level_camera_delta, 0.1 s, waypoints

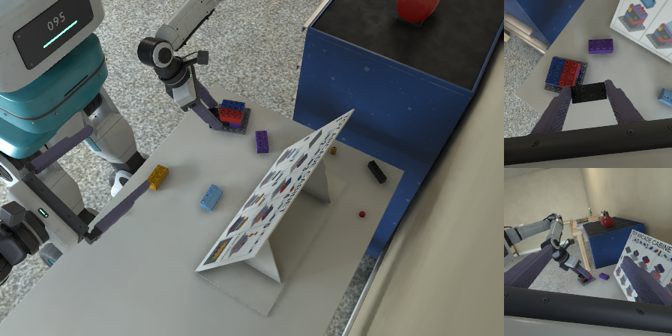R -215 697 498, 59 7 80, 73 37 -57, 128. L -64 965 846, 47 88 9, 20 0 -98, 63. Base. Camera 1824, 3 82 57, 100 -4 0

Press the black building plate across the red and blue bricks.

R500500500 L523495551500532500490
